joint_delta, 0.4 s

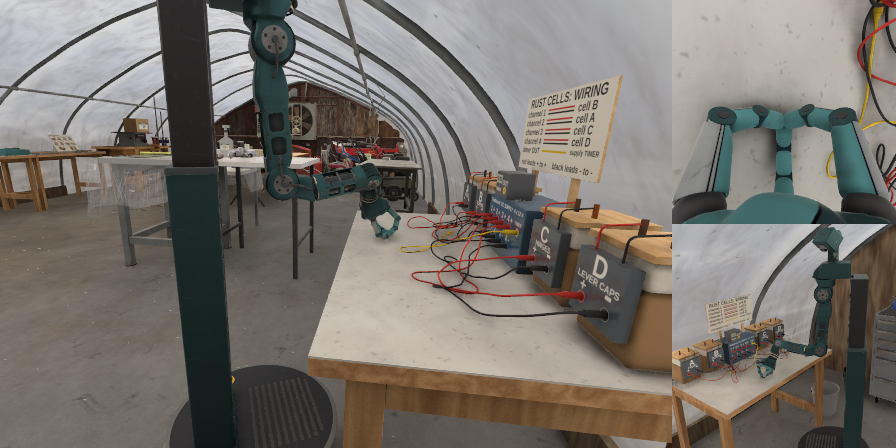R joints 0 -3 103 36 -80 67, 473 54 7, 53 -6 -84, 16 -97 17, 0, tips 0 -8 136, 7 4 137, -7 4 136. Torso joints 710. Base. Camera -56 -926 327, 31 92 -25, 95 -32 2

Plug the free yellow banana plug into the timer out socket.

R570532516531390435501t500501499i496498497m503498499 B500500500
